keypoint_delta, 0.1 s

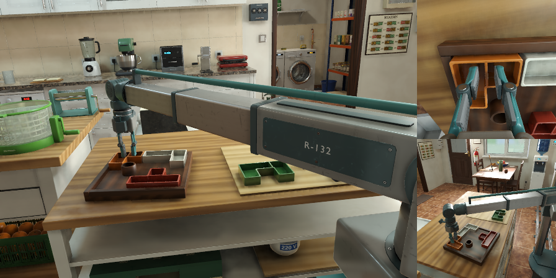R -308 400 1051, 0 100 0, 100 0 -2, 24. Base. Camera 453, -2 33 94, 100 5 0

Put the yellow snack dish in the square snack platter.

R530462503501499500501499500
